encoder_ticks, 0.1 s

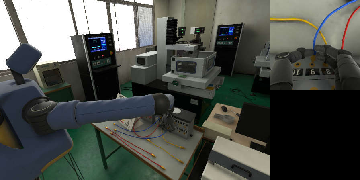R joints 93 45 -118 73 -59 14 27, 894 -453 910, 5 12 -99, -7 99 12, 2, tips 0 -15 160, 15 7 160, -15 12 161. Torso joints 836. Base. Camera -15 -938 1787, 67 63 -40, 66 -74 -7
3101,2556,701,2877,1380,2203,2360,2,0,-15,160,15,7,160,-15,12,161,836,0,0,2048

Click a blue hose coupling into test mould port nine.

3102,2553,697,2869,1384,2207,2335,0,0,0,150,15,-3,154,-15,-3,153,836,0,0,2048
